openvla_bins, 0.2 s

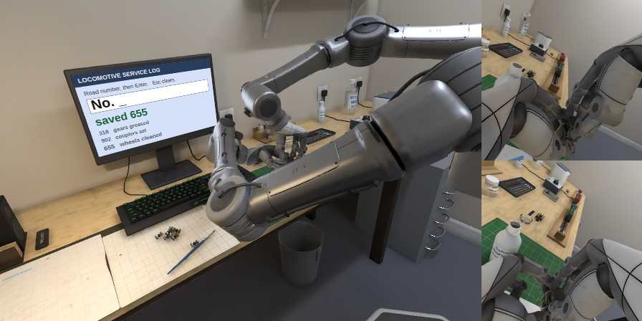R 157 -2 813, 8 90 44, 86 -28 42, 15, tips 15 31 134, 27 61 135, 6 63 135, -11 47 61. L 156 24 828, 78 55 -29, -55 40 -73, 19, tips 15 -31 135, 26 -66 136, 7 -67 136, -11 -47 60. Camera 505, -8 -90 -44

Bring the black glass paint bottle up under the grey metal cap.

128 129 127 132 176 151 1 127 128 127 128 128 128 128 128 128 128 128 128 128 128 128 127 123 126 9 128 128 128 128 128 128 128 128 128 128 128 128
